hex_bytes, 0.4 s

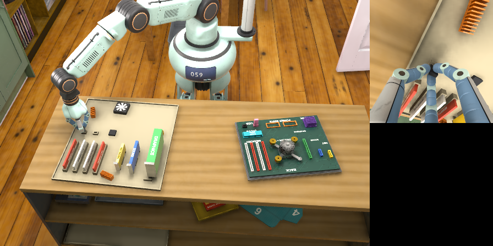R -473 1133 1027, 0 100 -1, 99 0 -14, 8, tips 0 -11 147, 11 6 147, -11 6 147. Base. Camera 1176, -3 74 67, 100 4 0

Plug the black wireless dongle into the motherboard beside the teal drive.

8008007C0800800800D4580093672767E7196A79807296BB800800800
